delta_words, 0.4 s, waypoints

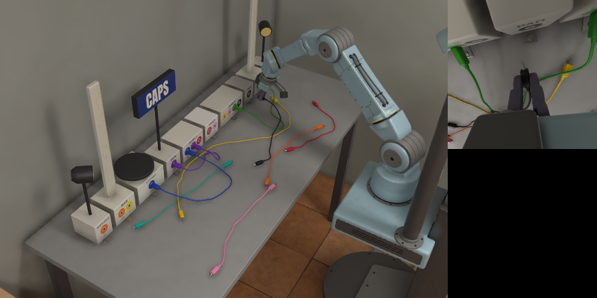R 163 1223 1805, -21 97 13, 53 1 85, 11. Base. Camera 1286, 1 64 77, 100 -1 0

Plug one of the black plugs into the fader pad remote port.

R left 17 down 13 away 31 tipaway 1 close 11 B500500500
